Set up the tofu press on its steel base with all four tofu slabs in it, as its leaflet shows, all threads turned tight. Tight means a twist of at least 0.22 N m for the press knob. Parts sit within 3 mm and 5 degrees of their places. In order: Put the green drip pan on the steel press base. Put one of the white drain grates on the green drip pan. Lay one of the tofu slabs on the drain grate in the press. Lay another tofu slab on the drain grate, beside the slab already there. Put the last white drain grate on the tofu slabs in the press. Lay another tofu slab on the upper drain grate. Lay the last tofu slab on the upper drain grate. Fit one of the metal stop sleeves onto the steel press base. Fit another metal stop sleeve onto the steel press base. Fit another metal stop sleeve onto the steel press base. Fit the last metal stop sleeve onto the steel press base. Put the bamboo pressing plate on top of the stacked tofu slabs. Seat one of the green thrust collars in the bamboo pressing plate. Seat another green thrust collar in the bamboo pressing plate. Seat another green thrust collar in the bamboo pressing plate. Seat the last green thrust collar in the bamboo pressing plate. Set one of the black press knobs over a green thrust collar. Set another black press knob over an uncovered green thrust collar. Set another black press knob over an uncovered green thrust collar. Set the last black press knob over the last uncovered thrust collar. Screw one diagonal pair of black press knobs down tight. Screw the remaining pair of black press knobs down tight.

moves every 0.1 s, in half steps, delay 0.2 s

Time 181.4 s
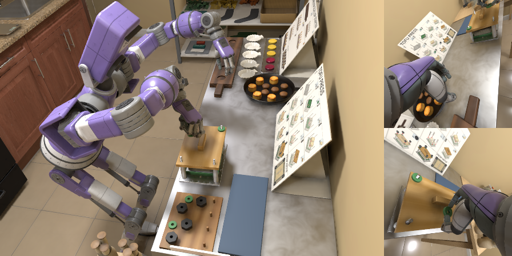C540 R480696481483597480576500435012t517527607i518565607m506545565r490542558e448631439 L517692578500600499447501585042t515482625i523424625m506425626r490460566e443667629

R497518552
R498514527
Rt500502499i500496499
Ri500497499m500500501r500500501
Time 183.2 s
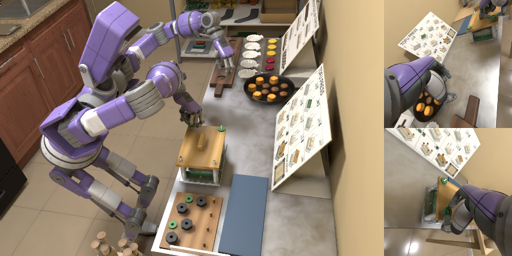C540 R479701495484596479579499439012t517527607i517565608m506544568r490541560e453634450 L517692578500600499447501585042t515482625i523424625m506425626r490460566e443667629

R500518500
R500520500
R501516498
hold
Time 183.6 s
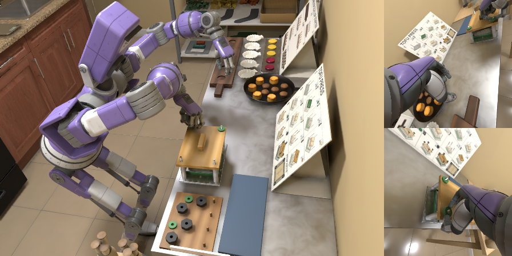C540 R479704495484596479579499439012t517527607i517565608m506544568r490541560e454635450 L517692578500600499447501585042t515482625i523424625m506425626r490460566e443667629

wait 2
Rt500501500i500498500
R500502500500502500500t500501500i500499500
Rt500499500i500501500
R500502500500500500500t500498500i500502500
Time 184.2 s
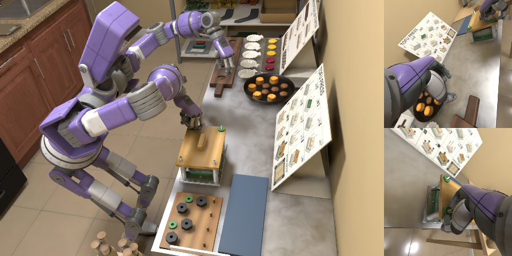C540 R479705495484596479579499439012t517527607i517565608m506544568r490541560e454636450 L517692578500600499447501585042t515482625i523424625m506425626r490460566e443667629

Rt500497501i500503500
R501500498t499496501i499503500
R501488498t499493501i499508500m500500502r500499502
R499474497t499496500i499504500m500499504r500499503
R496460488t500498499m500499504r500499504
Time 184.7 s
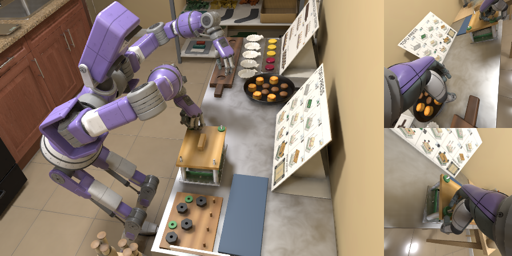C540 R479705495484596479579499439018t517524607i517569607m506544568r490541560e454635450 L517692578500600499447501585042t515482625i523424625m506425626r490460566e443667629

R494458472499502502500t500501499m500500504r500500504
R489468440497504503500
R485484411497506503500r500500502
R481494394497508503500m500500501e459496413
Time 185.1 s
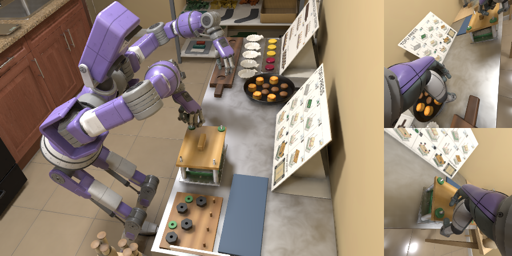C540 R478697491484596479578500438022t517521607i517572607m506543573r490540565e450632444 L517692578500600499447501585042t515482625i523424625m506425626r490460566e443667629

R480498391496510505500e453498415
R480502391494510504500e450504418
R480504391494510504500e448512420
R482506392494508504500e444516423
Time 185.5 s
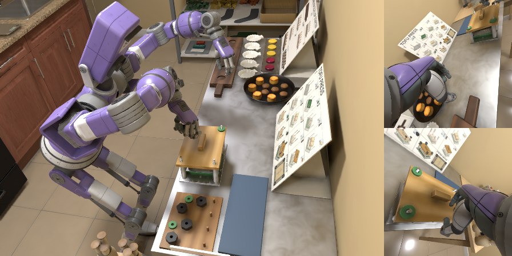C540 R474696469480595477575500433021t517521606i517572607m506544574r490540566e441632425 L517692578500600499447501585042t515482625i523424625m506425626r490460566e443667629

R481510390494510504500
R480522396496508505500
R480534396496508505500
R483542401494508504500
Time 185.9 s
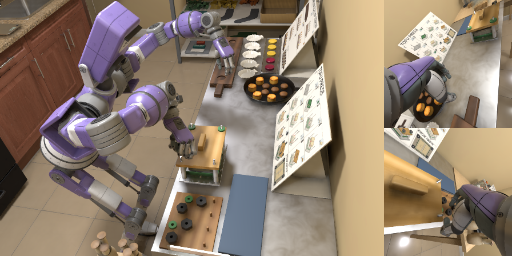C540 R470698446476594476570499428021t516521606i517572607m506544574r490540566e428637409 L517692578500600499447501585042t515482625i523424625m506425626r490460566e443667629

R483546401494508504500e442538450
R483548401496508505500e440538455
R483548401497508503500e441544460
R484544408495508502500e446556462
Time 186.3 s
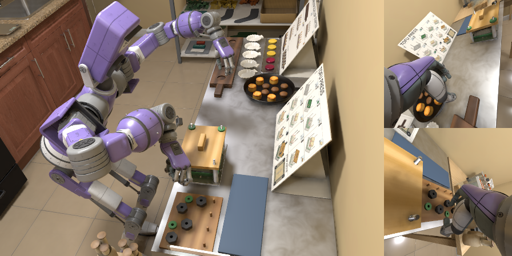C540 R466706425471592475566500425021t516521606i517572607m506544574r490540566e416645398 L517692578500600499447501585042t515482625i523424625m506425626r490460566e443667629

R485540417495506502500e451552470
R488532437497506503500
R493522457
R496510477
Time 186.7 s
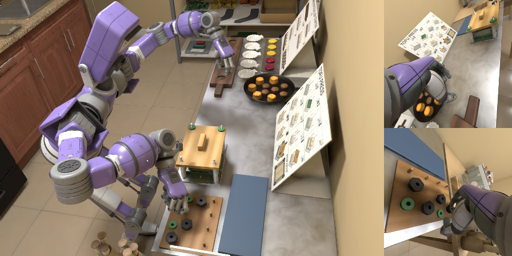C540 R463715407467591474562500421021t516521606i517572607m506544574r490540566e406655391 L517692578500600499447501585042t515482625i523424625m506425626r490460566e443667629

hold
hold
hold
hold
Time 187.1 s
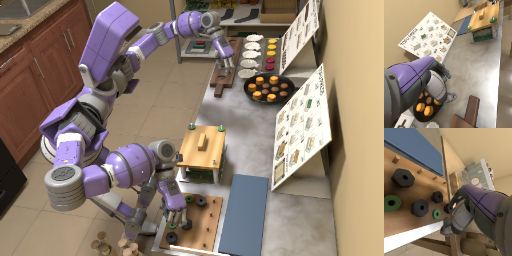C540 R462717403467591474561500421021t516521606i517572607m506544574r490540566e404656391 L517692578500600499447501585042t515482625i523424625m506425626r490460566e443667629

R497522501
R495542502
R497550503
R499544502
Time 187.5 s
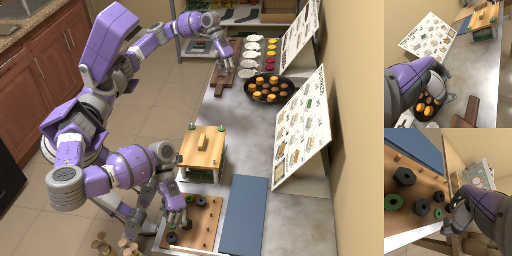C540 R461722403467591474561500421021t516521606i517572607m506544574r490540566e404658391 L517692578500600499447501585042t515482625i523424625m506425626r490460566e443667629

R500528500
hold
hold
Rt500503500i500498501
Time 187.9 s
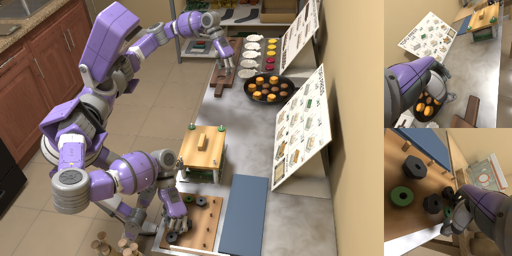C540 R461727403467591474561499421021t516521606i517572607m506544574r490540566e406660391 L517692578500600499447501585042t515482625i523424625m506425626r490460566e443667629

Rt501505500i501496501
Ri501495500
Ri501495500
Rt500502500i500495500
Ri500495500
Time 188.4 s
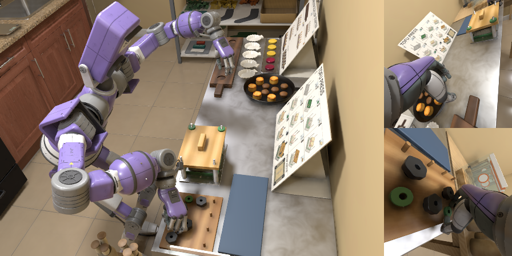C540 R462727403467591474561499421014t517526606i517568607m506544574r490540566e406660391 L517692578500600499447501585042t515482625i523424625m506425626r490460566e443667629

Rt500498500i500499500
Rt500501499i500498499m500500498r500500499
Rt500502499m500500497r500500497
Rt500504499i500496499m500500497
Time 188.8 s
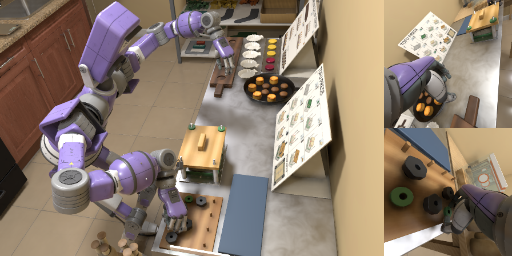C540 R462727403467591474561499421014t517525606i517566607m506544574r490540566e406660391 L517692578500600499447501585042t515482625i523424625m506425626r490460566e443667629

Rm500500497r500500497
Rm500500497r500500497
Rt501503499i501496499m500500497
Rm500500497r500500497
Rm500500497r500501498
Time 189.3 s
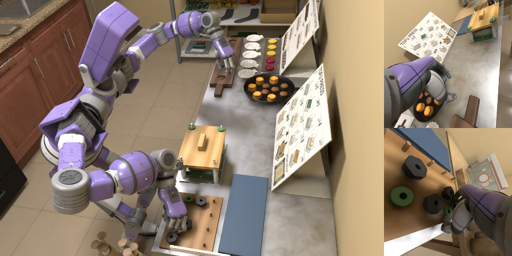C540 R461727403467591474561500421012t517527606i518565607m506544569r490540561e406660391 L517692578500600499447501585042t515482625i523424625m506425626r490460566e443667629

R500498500
R503476503m500501498r500501499
R508450512499498502500t500502499i500496499r500501499
R526436532500496500500t499501499i500497499m500500501
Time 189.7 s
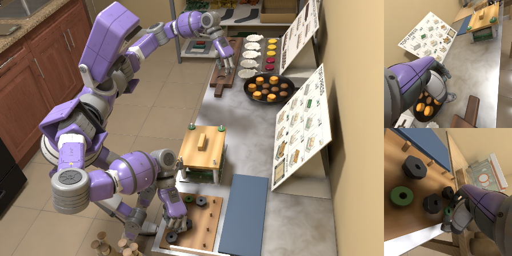C540 R462726403467591474561500421012t518528606i518565607m506544565r490541559e405659391 L517692578500600499447501585042t515482625i523424625m506425626r490460566e443667629

R546436552500492500500r500500501e554454527
R559442568500488500500m500499502
R564450574499488502500r500500502
R565456577500488500500
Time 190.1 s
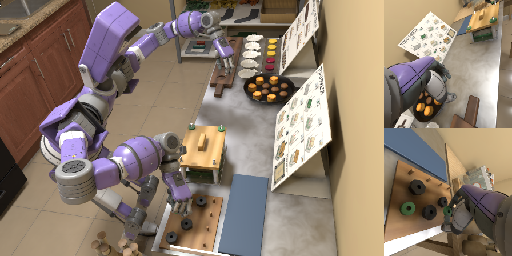C540 R470713413468591472565500424012t517527606i517565607m506544566r490541559e415651395 L517692578500600499447501585042t515482625i523424625m506425626r490460566e443667629

R568456580500486500500
R566454579500486500500
R565456577500486500500
R565460577501488498500
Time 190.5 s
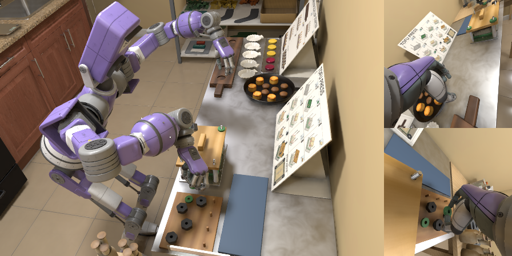C540 R484703429470590469572500431012t517527606i517565607m506544567r490542560e430644406 L517692578500600499447501585042t515482625i523424625m506425626r490460566e443667629

R562468573501488498500e553478563
R550488560500490500500e542486553
R535506542500492500500
R518510520
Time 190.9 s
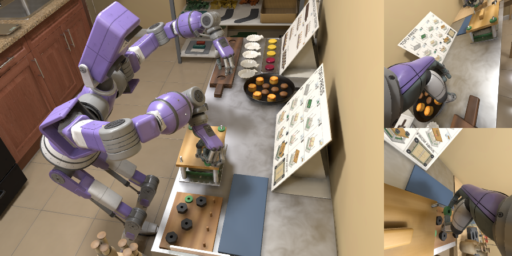C540 R496697444473590467577500437012t517527606i517565607m506544567r490542560e441640419 L517692578500600499447501585042t515482625i523424625m506425626r490460566e443667629

hold
R500500500
R500500500
hold
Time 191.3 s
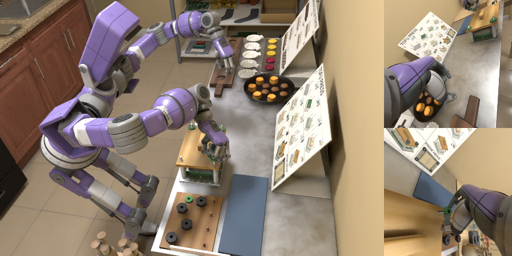C540 R498698446473590466579500438012t517527606i517565607m506544567r490542560e443641421 L517692578500600499447501585042t515482625i523424625m506425626r490460566e443667629

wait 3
R501504498
R499508497501498498500
R499514497
R500514500
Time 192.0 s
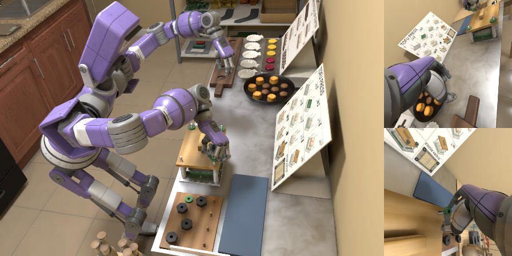C540 R498699446474591466579500439012t517527606i517565607m506544567r490542560e443641421 L517692578500600499447501585042t515482625i523424625m506425626r490460566e443667629

R500510500
hold
hold
hold
